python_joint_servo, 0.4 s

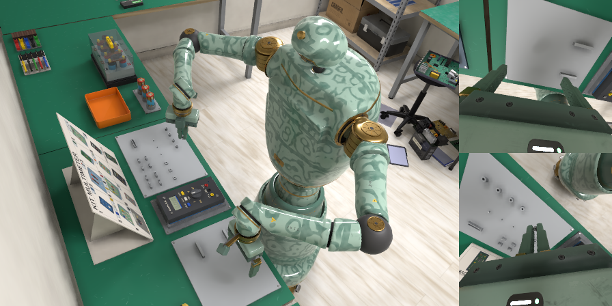R joints 85 58 -84 121 115 -108 -133, 421 -250 907, 0 0 -100, -77 64 0, 7. L joints 100 53 -97 102 121 -101 78, 497 278 927, 0 0 -100, -4 -100 0, 110. Torso joints 288. Base. Camera 880 688 1953, -40 -55 -73, -85 51 8
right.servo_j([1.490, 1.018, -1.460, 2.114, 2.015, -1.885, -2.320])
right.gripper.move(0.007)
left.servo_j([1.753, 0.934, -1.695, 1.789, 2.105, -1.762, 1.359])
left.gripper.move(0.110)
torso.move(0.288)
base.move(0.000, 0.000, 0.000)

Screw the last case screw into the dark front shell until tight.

right.servo_j([1.489, 0.727, -1.462, 2.075, 2.025, -1.962, -2.539])
right.gripper.move(0.000)
left.servo_j([1.752, 0.934, -1.695, 1.788, 2.105, -1.761, 1.358])
